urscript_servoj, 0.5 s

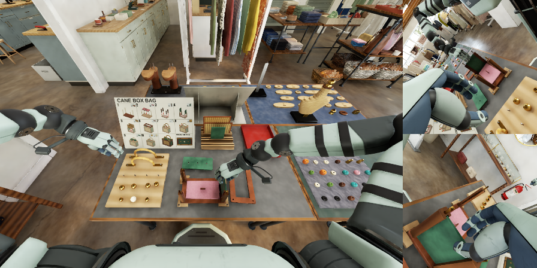R joints 127 40 30 128 10 -20 -109, 337 -98 128, -2 6 -100, -21 98 6, 20, tips 13 23 105, 18 56 105, 3 55 106, -11 56 102. L joints 161 47 -12 101 -6 -71 -116, 388 324 250, -3 -17 -98, 14 97 -17, 30, tips 12 -18 105, 20 -60 105, 5 -61 106, -8 -34 56. Torso joints 742. Base. Head 0 50. Camera 132 1 678, 64 0 -77, 0 -100 0
servoj([2.2141, 0.6934, 0.5318, 2.2312, 0.1710, -0.3539, -1.9085]) # right
rq_move(192) # right
set_thumb([0.013, 0.023, 0.105]) # right
set_index([0.018, 0.056, 0.105]) # right
set_middle([0.003, 0.055, 0.106]) # right
set_ring([-0.011, 0.056, 0.102]) # right
servoj([2.8056, 0.8121, -0.2086, 1.7713, -0.0967, -1.2453, -2.0291]) # left
rq_move(160) # left
set_thumb([0.012, -0.018, 0.105]) # left
set_index([0.020, -0.060, 0.105]) # left
set_middle([0.005, -0.061, 0.106]) # left
set_ring([-0.008, -0.034, 0.056]) # left
set_torso([0.742])
set_base([0.000, 0.000, 0.0000])
set_head([-0.0010, 0.8789])

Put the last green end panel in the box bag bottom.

servoj([2.3010, 0.7229, 0.6080, 2.1408, 0.2207, -0.2890, -1.5515]) # right
rq_move(180) # right
set_thumb([0.013, 0.021, 0.105]) # right
set_index([0.018, 0.057, 0.105]) # right
set_middle([0.003, 0.057, 0.106]) # right
set_ring([-0.011, 0.058, 0.102]) # right
servoj([2.7998, 0.8127, -0.2057, 1.7683, -0.0974, -1.2448, -2.0293]) # left
set_head([0.0014, 0.8788])
